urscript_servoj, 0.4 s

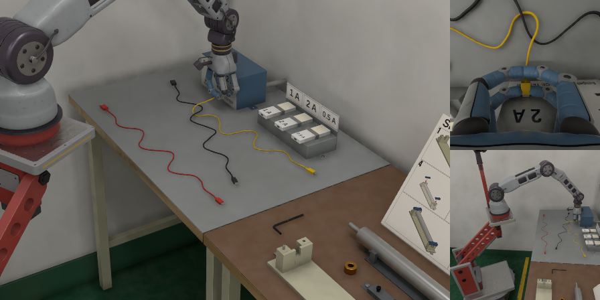R joints 12 65 73 -1 41 -74, 883 -140 40, 1 -1 -100, 46 89 0, 0, tips 19 -6 130, 18 3 130, -18 14 130, -18 -12 130. Torso joints 527. Base. Camera -879 -1163 1096, 74 42 -52, 51 -86 2
servoj([0.2036, 1.1429, 1.2760, -0.0091, 0.7108, -1.2843])
rq_move(255)
set_thumb([0.019, -0.006, 0.130])
set_index([0.018, 0.003, 0.130])
set_middle([-0.018, 0.014, 0.130])
set_ring([-0.018, -0.012, 0.130])
set_torso([0.527])
set_base([0.000, 0.000, 0.0000])

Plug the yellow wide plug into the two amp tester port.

servoj([0.2037, 1.1375, 1.2786, -0.0097, 0.7104, -1.2837])
rq_move(254)
set_thumb([0.018, 0.012, 0.116])
set_index([0.018, -0.025, 0.106])
set_middle([-0.018, -0.012, 0.110])
set_ring([-0.018, 0.014, 0.110])
set_base([0.000, 0.000, -0.0002])
